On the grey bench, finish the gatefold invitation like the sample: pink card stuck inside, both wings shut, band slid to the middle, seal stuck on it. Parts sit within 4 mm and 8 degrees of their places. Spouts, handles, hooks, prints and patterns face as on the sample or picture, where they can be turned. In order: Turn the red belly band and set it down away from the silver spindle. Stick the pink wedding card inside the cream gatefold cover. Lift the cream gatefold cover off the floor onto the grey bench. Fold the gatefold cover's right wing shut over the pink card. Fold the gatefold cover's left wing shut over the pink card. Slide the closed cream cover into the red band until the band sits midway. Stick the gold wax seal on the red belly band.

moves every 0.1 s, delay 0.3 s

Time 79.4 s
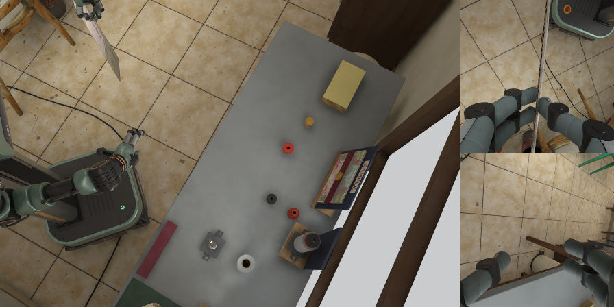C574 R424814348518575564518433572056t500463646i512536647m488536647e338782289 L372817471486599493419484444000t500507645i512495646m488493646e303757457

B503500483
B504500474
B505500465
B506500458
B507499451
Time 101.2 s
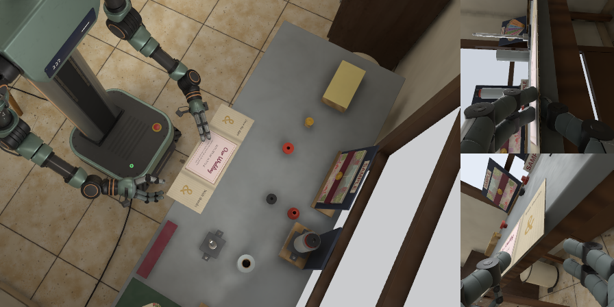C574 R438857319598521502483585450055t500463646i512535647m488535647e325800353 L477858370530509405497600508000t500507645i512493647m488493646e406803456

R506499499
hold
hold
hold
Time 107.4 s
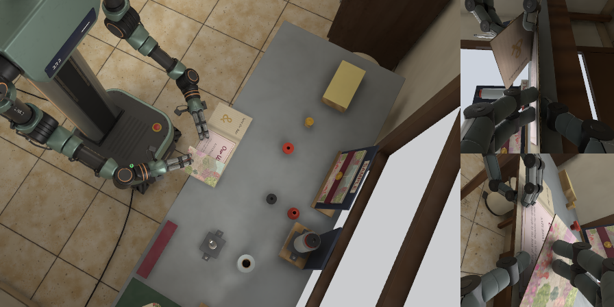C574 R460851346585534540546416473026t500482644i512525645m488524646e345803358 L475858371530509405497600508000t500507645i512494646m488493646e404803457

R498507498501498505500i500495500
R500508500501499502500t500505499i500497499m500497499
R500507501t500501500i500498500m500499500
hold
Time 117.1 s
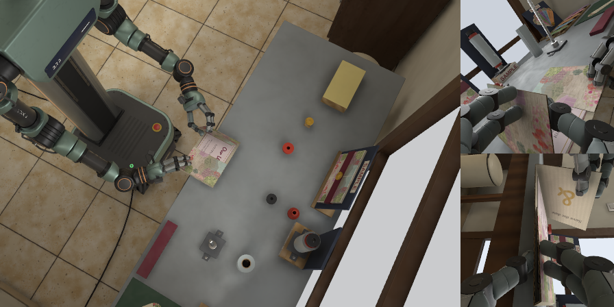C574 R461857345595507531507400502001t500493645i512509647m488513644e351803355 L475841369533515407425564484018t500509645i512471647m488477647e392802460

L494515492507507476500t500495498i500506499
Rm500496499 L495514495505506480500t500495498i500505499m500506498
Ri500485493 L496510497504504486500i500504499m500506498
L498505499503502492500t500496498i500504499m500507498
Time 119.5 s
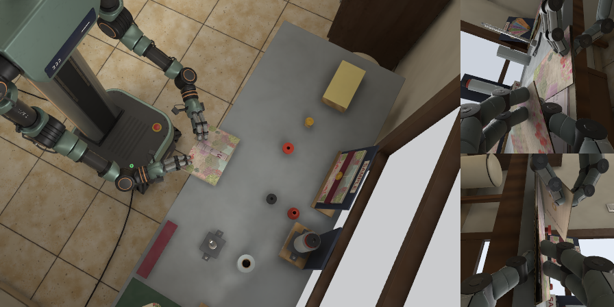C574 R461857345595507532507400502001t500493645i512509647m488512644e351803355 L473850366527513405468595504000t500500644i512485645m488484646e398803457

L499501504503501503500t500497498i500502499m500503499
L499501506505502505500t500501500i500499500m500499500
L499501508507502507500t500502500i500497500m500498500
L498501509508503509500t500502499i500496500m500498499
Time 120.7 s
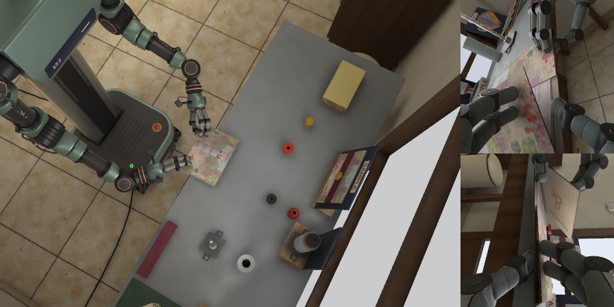C574 R461857345595507532507400502001t500493645i512509647m488512644e351803355 L472851372513538408448581527034t500524645i512473646m488472647e399803462

L492506486
L492506485
L493505488
L495503492
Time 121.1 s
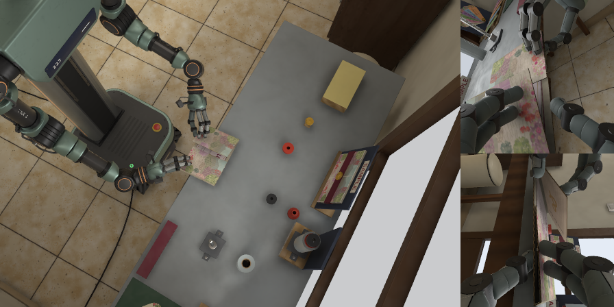C574 R461857345595507531507400502001t500493645i512509647m488513645e351803355 L470853371506546412442574535030t500522646i512478647m488472647e400803460

L498501497
hold
hold
L499500499498500496500t500494500i500505500m500505500
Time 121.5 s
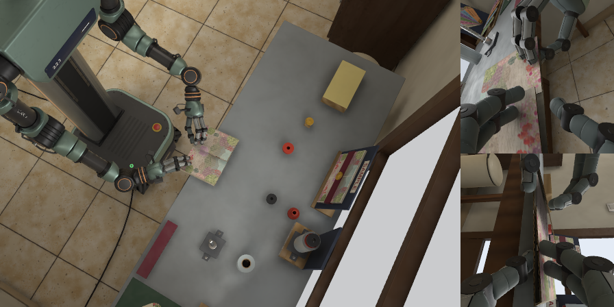C574 R461857345595507532507400502001t500493645i512509647m488513644e351803355 L467855365505546412442574535029t500522646i512479647m488472647e399802455

L499501497496500491500
L499502496494499487500t500494500i500505500m500505500
L499503496492500485500t500494500i500505500m500505500
L498504496492500484500t500499500i500505500m500505500
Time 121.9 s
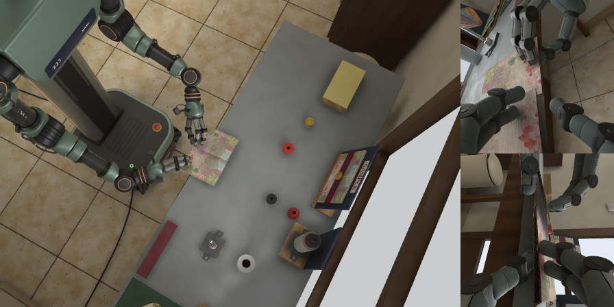C574 R461857345595507532507400502001t500493645i512509647m488513644e351803355 L468856365506545411444575534027t500521646i512480647m488473647e399802455

L500502495492500484500i500505500m500505500
Rt500514493i500482491m500494498 L500502495492500483500i500505500m500505500
Rt500513494i500483492m500495499 L500502496492500483500i500505500m500505500
Rt500512494i500484492m500496499 L500502496492500484500i500505500m500505500
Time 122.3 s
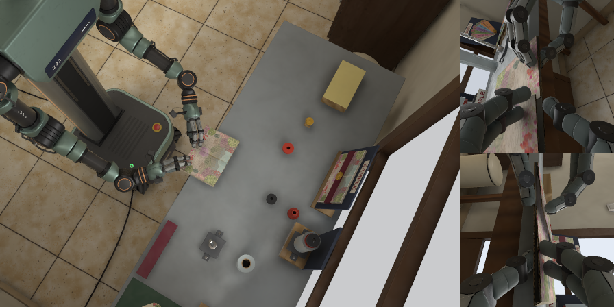C574 R461857345595507531507400502001t500493645i512509647m488513644e351803355 L467857363515533407461589526015t500514646i512486647m488479647e398802454

L501500496492500484500t500501500i500505500m500505500
L501500498494500487500i500504500m500505500
L501500499496500490500i500500499m500505500
Lm500505500
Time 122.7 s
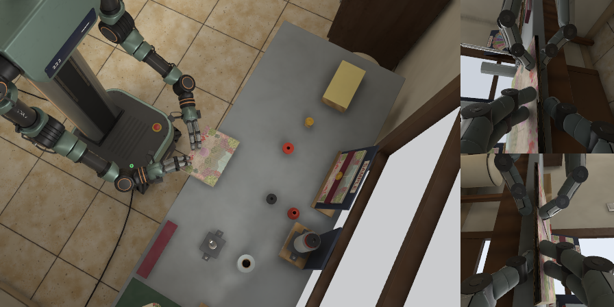C574 R461857345595507531507400502001t500493645i512509647m488513644e351803355 L468858361521517404484598514010t500516646i512492647m488485647e401802452

L500498499499499498500t500498499i500502499m500501499
Lt500490496i500509497m500506497
L499499500500500500500t500483492i500514494m500511494
Lt500481491i500516492m500515493
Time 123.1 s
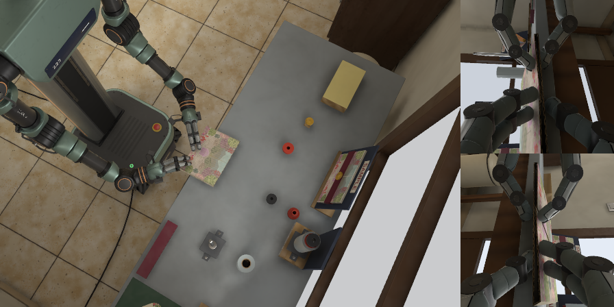C574 R461857345595507531507400502001t500492645i512509647m488513644e351803355 L468858360523507403498600507008t500516646i512493646m488490647e405802450

L500499501
Rt500514493i500483492m500494498 Li500516492m500513494
Rt500516491i500482491m500493497
Rt500518490i500480490m500491496
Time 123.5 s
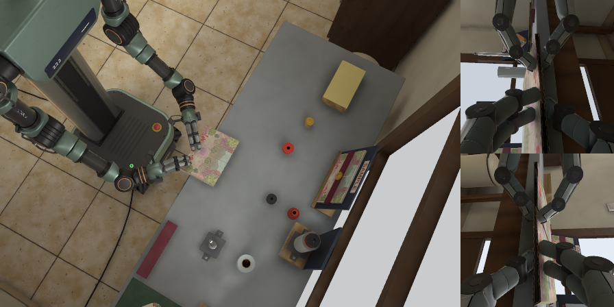C574 R461857345595507531507400502001t500492645i512509647m488513644e351803355 L468857359523507403499600507001t500512644i512496646m488492645e404802450

hold
Rm500492497 Lt500487494i500512494m500509496
Lt500496498i500504498m500503499
Lt500501500i500499500m500499500
Lt500502500i500498500m500498500
Rt500513494i500484493m500496499 Lt500503500i500497500m500497500
Rt500512494 Lt500504500i500496500m500496500
Lt500505500i500490500m500494500
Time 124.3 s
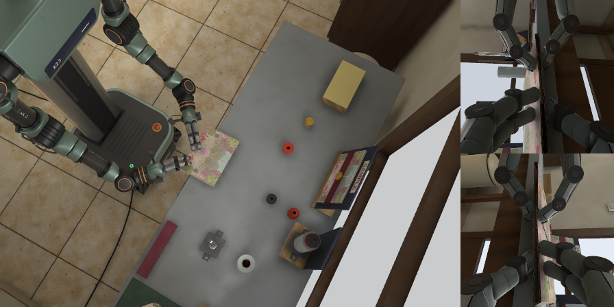C574 R461857345595507531507400502001t500493645i512509647m488512644e351803355 L468857359523507403499600507002t500513644i512495646m488492646e404802450

Lt500502501m500495501
hold
Lt500500501i500497501m500498501
hold
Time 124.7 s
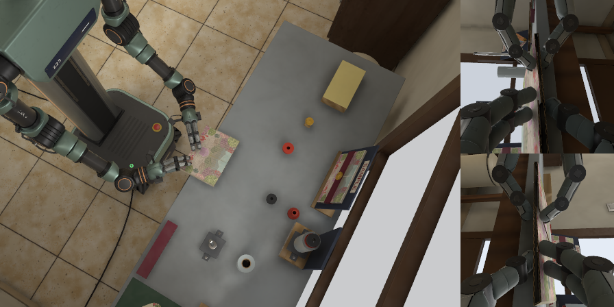C574 R461857345595507531507400502001t500493645i512509647m488513645e351803355 L468857360523507403499600507012t500517644i512490646m488487646e404802450

L501499504
L504499508
L508499514500501500500
L511499518500502500500
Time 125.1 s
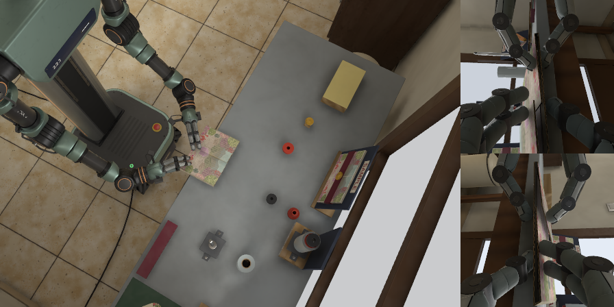C574 R461857345595507531507400502001t500493645i512509647m488513645e351803355 L469857360523507403499600507017t500518645i512483647m488484647e404802450

L512500520
L512500520500501500500
L510499517
L508499513500501500500
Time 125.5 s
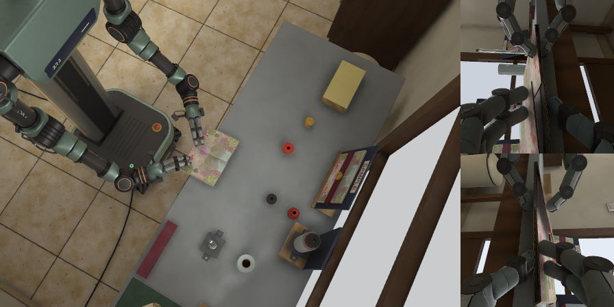C574 R461857345595507531507400502001t500493645i512509647m488513645e351803355 L472857365522507403499600507018t500518645i512483647m488483647e407802454

L504499507
hold
hold
Lt500496500i500505500m500505500
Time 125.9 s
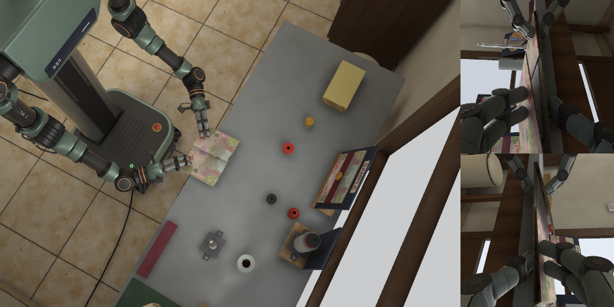C574 R461857345595507531507400502001t500493645i512509647m488513645e351803355 L477858372520507402499600507018t500518645i512483647m488483647e411802458

Lt500495500i500506500
Lt500495500i500506500m500506500
Lt500495500i500506499m500506499
Lt500499500i500506500m500506500
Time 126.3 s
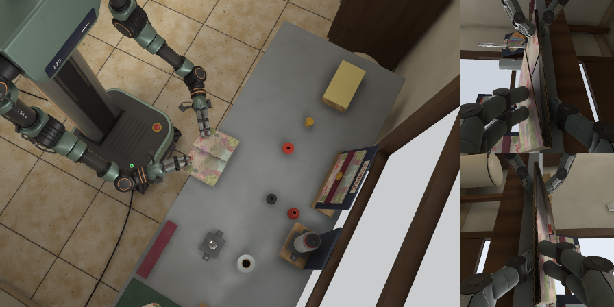C574 R461857345595507531507400502001t500492645i512509647m488513645e351803355 L477858373520507402499600507014t500516645i512485647m488485647e411802458

Rt500514493i500483492m500494498 Lt500501500i500506500m500501500
Rt500516492i500481491m500493497 L499499500t500499500i500503500m500501500
Rt500515492i500483491m500494497 Lt500490496i500504497m500507497
Rt500512494i500485493m500496499 Lt500482492i500510495m500513494
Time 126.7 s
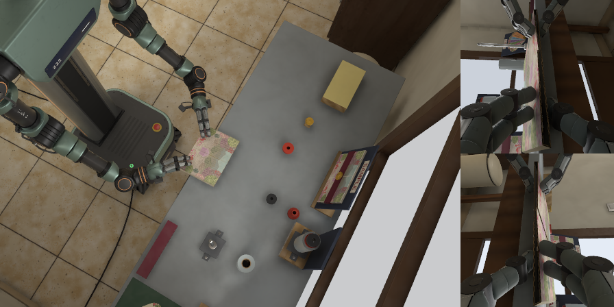C574 R461857345595507531507400502001t500493645i512509647m488513645e351803355 L477858373520507402499600507005t500513646i512492647m488490647e411802458

Lt500478489i500515492m500517492
Rt500514493i500483492m500495498
Rt500516492i500481491m500493497 Li500516492m500517492
Rt500518490i500480489m500492496
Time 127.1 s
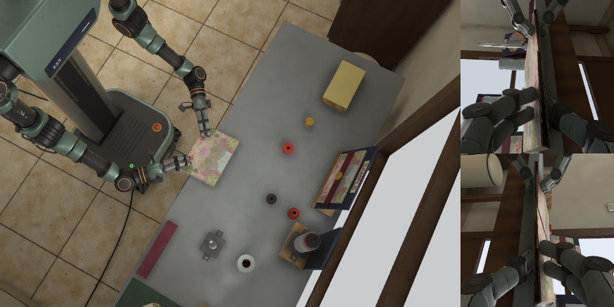C574 R461857345595507531507400502001t500493645i512509647m488512644e351803355 L477858372520507402499600507002t500511645i512493646m488491647e411802458

Ri500480490m500492497
hold
L499498500
hold
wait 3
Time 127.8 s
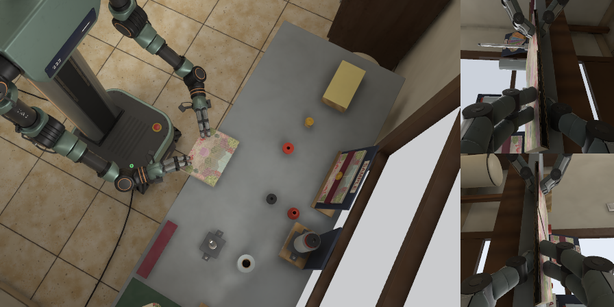C574 R461857345595507531507400502000t500493645i512509647m488512644e351803355 L477857372520507402499600507001t500510645i512493646m488491647e411802458

hold
hold
L500498500
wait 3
R499499500 L500499501
R498499499 L500499502
R498499498 L500499503
R498500497 L501499504
R497500496 L502499505
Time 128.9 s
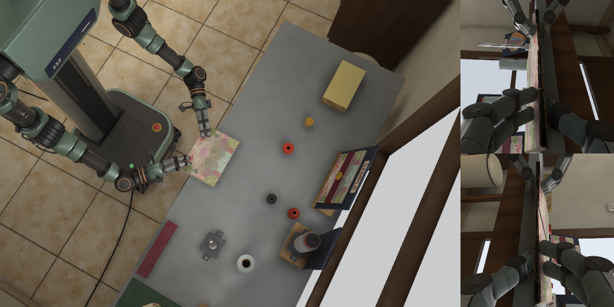C574 R461857345595507531507400502000t500493645i512509647m488512644e351803355 L477857372520507402499600507001t500510645i512493646m488491647e411802458

R496499495 L502499506
R496499494 L502500506
R495500494 L503500507
hold
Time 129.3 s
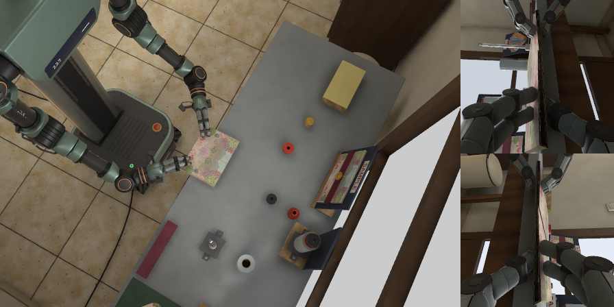C574 R461857345595507532507400502001t500493645i512509647m488512644e351803355 L477857373520507402499600507001t500510645i512493646m488491647e411802459

hold
hold
hold
hold
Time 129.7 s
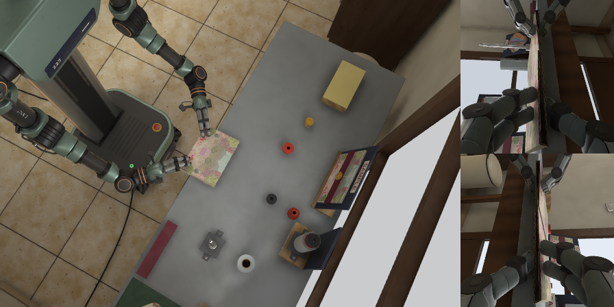C574 R461857344595507532506400502001t500493645i512509647m488512644e351803355 L477857373520507402499600506001t500511645i512493646m488491647e411802459

hold
hold
Ri500479489
hold
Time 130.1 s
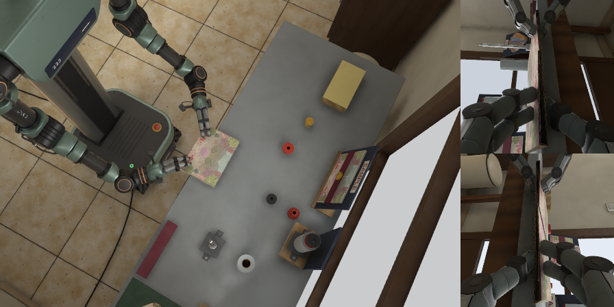C574 R461857344595507532506400502001t500493645i512509647m488512644e351803355 L477857373520507402498600506001t500511645i512493646m488491647e411802459

hold
hold
hold
R495500494 L503500508
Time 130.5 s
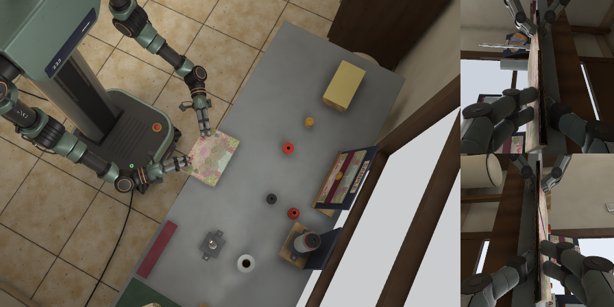C574 R461857344595507532506400502001t500493645i512509647m488512644e351803355 L477857373520507402498600506001t500511645i512493646m488491647e411802459

R495500493
R494500492 L503500509
L504500509
hold
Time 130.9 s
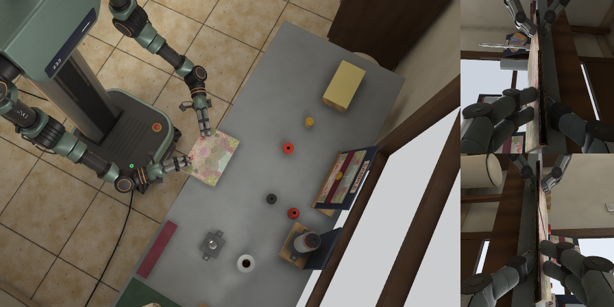C574 R461857344595507532506400502001t500493645i512509647m488512644e351803355 L477857373520507402499600506001t500511645i512493646m488491647e411802459

R495500494
Rt500519490i500478488
hold
hold
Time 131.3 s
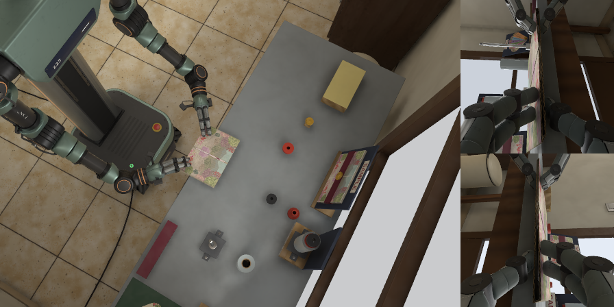C574 R460857343595507532506400502001t500493645i512509647m488512644e351803354 L478857374520507402499600507000t500510645i512494646m488493646e412802459

hold
hold
R495501494 L502500507
L503500508
